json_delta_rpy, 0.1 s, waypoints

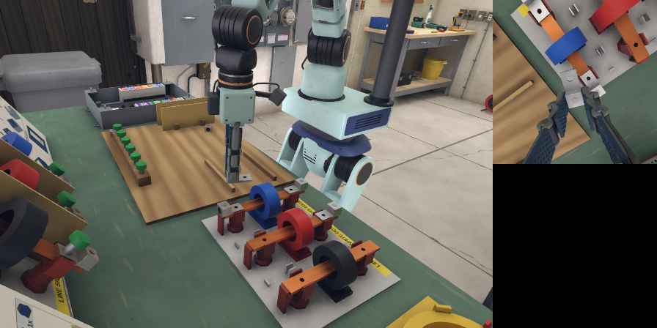R 490 212 138, 0 -1 -100, 39 92 -1, 24. Base. Camera 816 727 491, -50 -72 -48, -83 55 5

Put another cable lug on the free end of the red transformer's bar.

{"arm": {"position": {"x": 23.1, "y": 84.4, "z": 14.5}, "rotation": {"roll": 0.8, "pitch": -0.3, "yaw": 13.0}, "grip": 0.01}, "base": {"forward": 0.1, "left": 0.4, "turn_left": 0.0}}
